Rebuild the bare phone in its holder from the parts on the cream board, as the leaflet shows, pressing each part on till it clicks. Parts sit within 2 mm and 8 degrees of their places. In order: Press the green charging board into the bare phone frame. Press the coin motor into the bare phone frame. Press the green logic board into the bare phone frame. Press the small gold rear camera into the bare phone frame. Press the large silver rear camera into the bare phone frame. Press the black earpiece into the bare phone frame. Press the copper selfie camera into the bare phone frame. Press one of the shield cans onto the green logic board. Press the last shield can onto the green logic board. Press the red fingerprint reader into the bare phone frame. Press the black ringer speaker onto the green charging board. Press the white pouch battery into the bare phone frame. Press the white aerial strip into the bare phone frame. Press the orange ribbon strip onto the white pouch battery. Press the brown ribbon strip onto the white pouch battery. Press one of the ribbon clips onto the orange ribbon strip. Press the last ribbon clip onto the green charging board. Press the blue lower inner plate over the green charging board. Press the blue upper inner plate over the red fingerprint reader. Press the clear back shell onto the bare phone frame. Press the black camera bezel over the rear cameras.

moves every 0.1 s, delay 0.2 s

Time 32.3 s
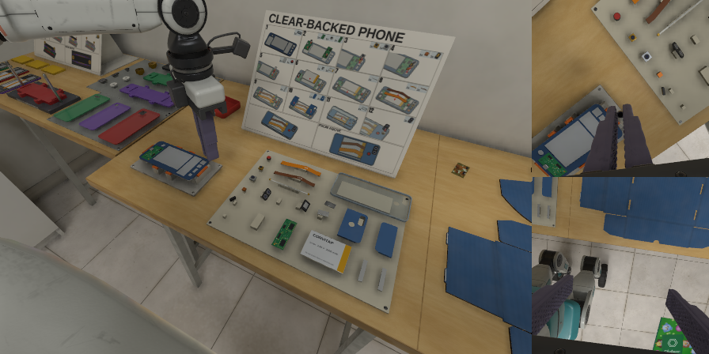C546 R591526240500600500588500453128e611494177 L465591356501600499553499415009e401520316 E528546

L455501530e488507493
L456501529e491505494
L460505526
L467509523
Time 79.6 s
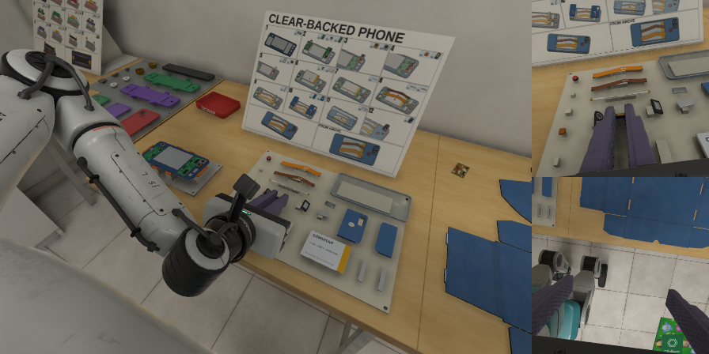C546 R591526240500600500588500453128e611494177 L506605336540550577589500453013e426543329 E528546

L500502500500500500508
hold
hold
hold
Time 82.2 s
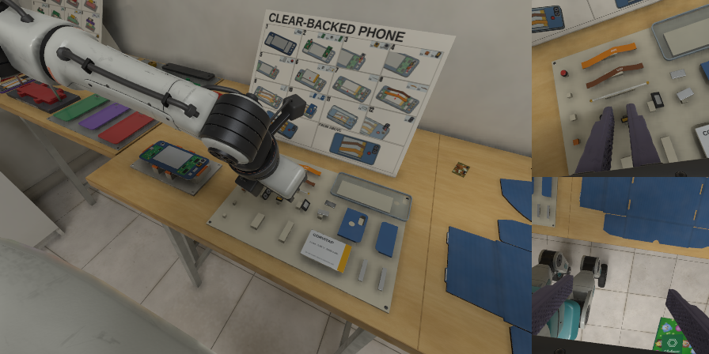C546 R591525240500600500588500453128e611493177 L506601337521589540577510438018e421522326 E528546

L499500499492512510500
L499500499492513509500
L499501499492514508500
L499500499493514507500
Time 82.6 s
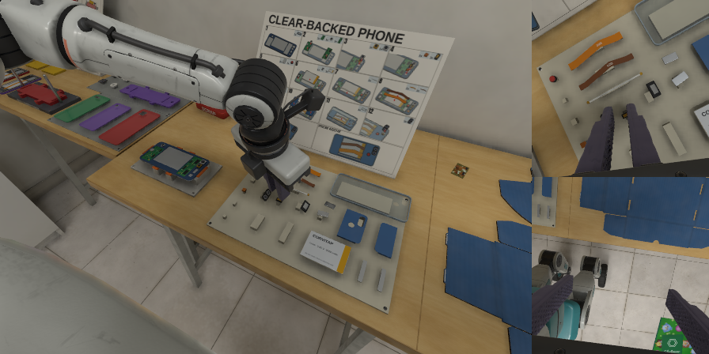C546 R591526240500600500588500453128e611494177 L506602337513596524563511423018e424520326 E528546

L499500499494515507500
L499500499495516506500
L499501499495516505500
L499501499495516505500e508499501
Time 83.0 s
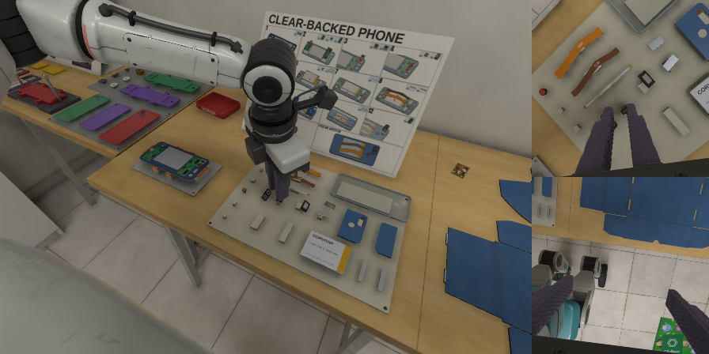C546 R591526240500600500588500453128e611494177 L505602336507599513545509411018e426520327 E528546

L500500499495516505500
L500499500496517504500
L499500500497517503500
L500501500497517502500
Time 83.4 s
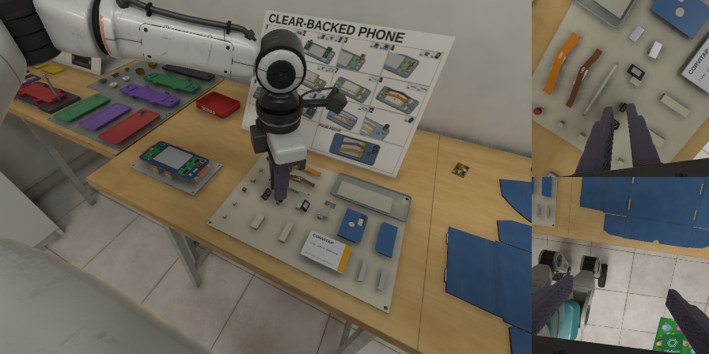C546 R591526240500600500588500453128e611494177 L505602336502600504518503402018e430520328 E528546

L500500500498517501500
L500500500499517501500
L500500500500518500500
L500500499500518500500e500499500
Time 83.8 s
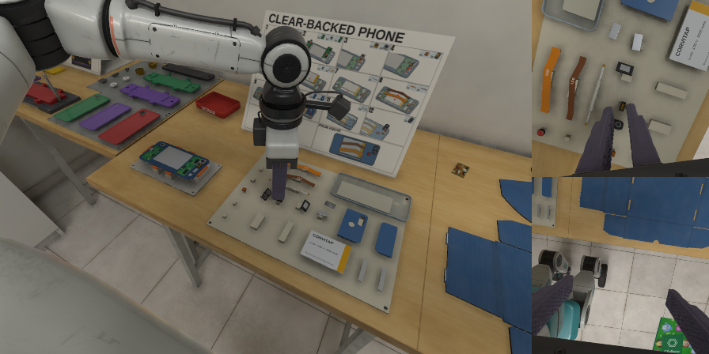C546 R591526240500600500588500453128e611494177 L505602336500600500492500400018e431522328 E528546

L499501500500517500500
L500501500500517500500
L500501500500516500500
L500500500500512500500
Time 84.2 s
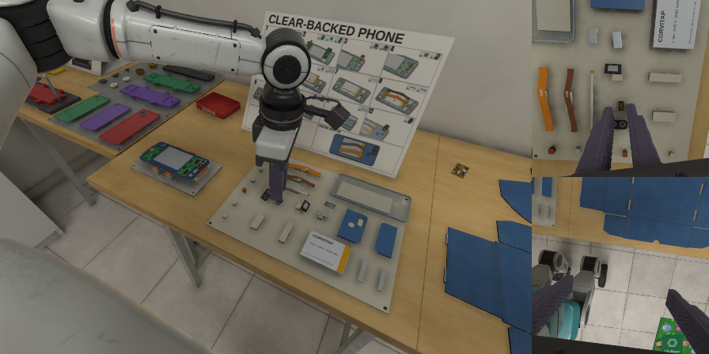C546 R591526240500600500588500453128e611494177 L505602336500600500465500406018e431523328 E528546

L500501500500507500500
L500501500500503500500
hold
hold
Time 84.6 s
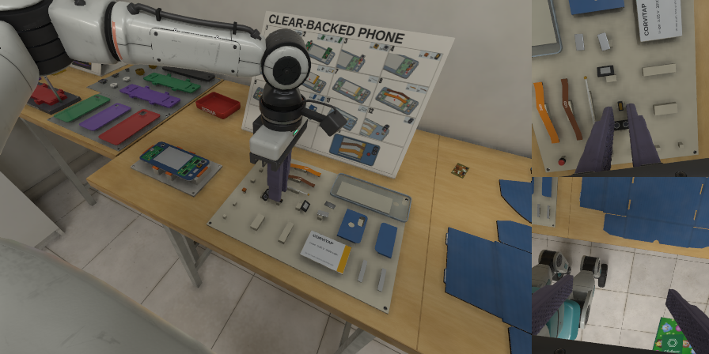C546 R591526240500600500588500453128e611494177 L505603336500600500454500411018e431523328 E528546

L500502499500500500500
L501505499500501500500
L501508499
L500509500
L500507500
